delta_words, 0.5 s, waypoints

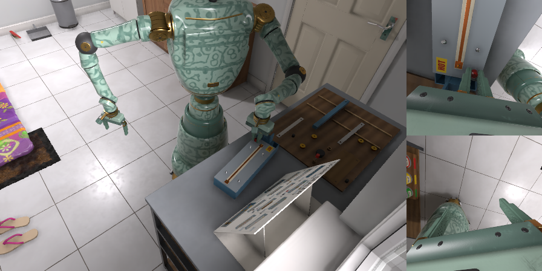R -441 1116 1060, 0 100 0, -94 0 34, 110. L 270 926 843, 1 100 0, -76 1 64, 15. Base. Camera 1798, 2 73 68, 100 -3 0

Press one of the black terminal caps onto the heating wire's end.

R right 0 L left 1 up 5 tipaway 0 open 10 B500500500
